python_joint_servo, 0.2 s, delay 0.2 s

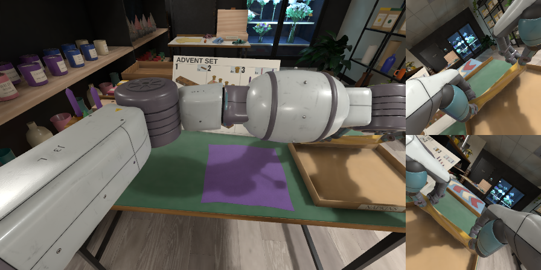R joints 105 87 -68 106 75 -40 14, 752 -537 106, 27 0 -96, 95 18 27, 0, tips 22 52 151, 31 68 153, 6 66 153. L joints 123 -5 -89 87 36 -87 82, 755 -352 92, 25 0 -97, -95 17 -25, 0, tips 21 -52 151, 29 -70 154, 7 -67 152. Torso joints 284. Base. Head 4 37. Camera 264 6 447, 80 6 -60, 7 -100 0
right.servo_j([1.828, 1.520, -1.187, 1.853, 1.315, -0.694, 0.248])
right.gripper.move(0.000)
right.move_thumb(0.022, 0.052, 0.151)
right.move_index(0.031, 0.068, 0.153)
right.move_middle(0.006, 0.066, 0.153)
left.servo_j([2.151, -0.095, -1.547, 1.512, 0.625, -1.512, 1.433])
left.gripper.move(0.000)
left.move_thumb(0.021, -0.052, 0.151)
left.move_index(0.029, -0.070, 0.154)
left.move_middle(0.007, -0.067, 0.152)
torso.move(0.284)
base.move(0.000, 0.000, 0.000)
head.move(0.069, 0.647)

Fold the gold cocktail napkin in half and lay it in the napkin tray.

right.servo_j([1.795, 1.584, -1.204, 1.916, 1.293, -0.629, 0.285])
right.move_thumb(0.025, 0.071, 0.143)
right.move_index(0.030, 0.054, 0.148)
right.move_middle(0.007, 0.060, 0.150)
left.servo_j([2.147, -0.094, -1.566, 1.573, 0.611, -1.551, 1.482])
left.move_thumb(0.024, -0.070, 0.144)
left.move_index(0.029, -0.055, 0.148)
left.move_middle(0.006, -0.063, 0.151)
head.move(0.070, 0.646)
